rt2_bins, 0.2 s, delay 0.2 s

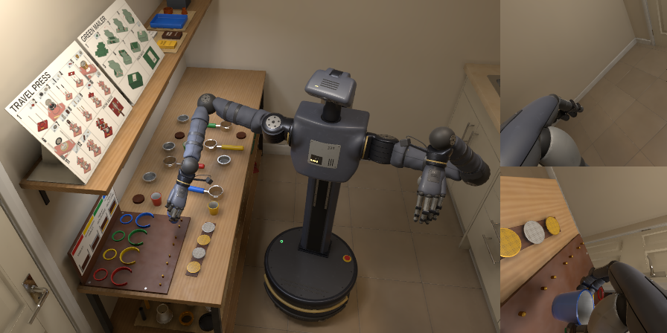R 427 -558 135, 16 -44 -88, 94 34 0, 42, tips 16 15 124, 24 73 125, 6 73 125, -10 42 56, -22 42 51. L 420 350 485, 0 0 -100, -100 0 0, 96, tips 15 12 123, 21 -106 124, 4 -106 125, -13 -107 122, -28 -104 102. Base. Camera 1433 141 1440, -71 -25 -66, -32 95 -1

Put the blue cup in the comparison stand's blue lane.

0 128 128 128 128 128 128 181 128 128 128 128 128 128 128 128 128 128 128 128 128 128 128 128 128 128 128 128 128 0 128 128 128 128 128 128 128 128 128 128 128 128 128 128 128 171 126 111
